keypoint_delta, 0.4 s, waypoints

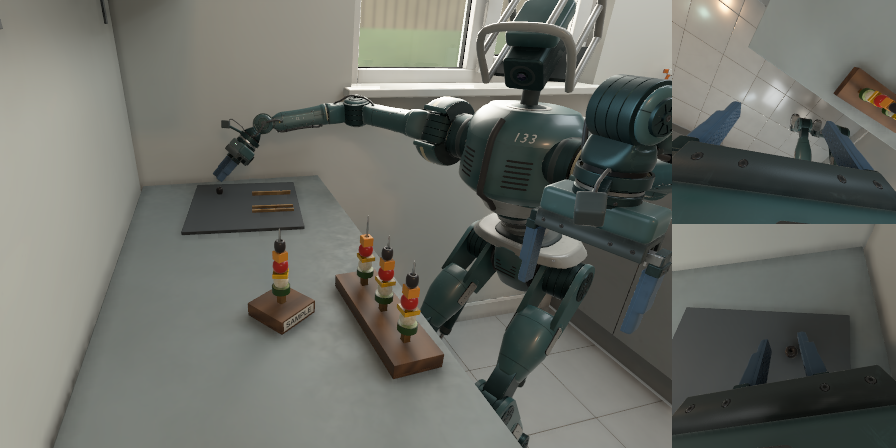R -349 435 1269, -63 70 -34, -47 1 88, 37. L 285 276 417, 0 100 0, -59 0 80, 110. Base. Camera 508, 1 42 91, 100 -3 0

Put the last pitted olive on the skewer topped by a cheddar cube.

R498515502499500502499500502 L500500500 B500500500
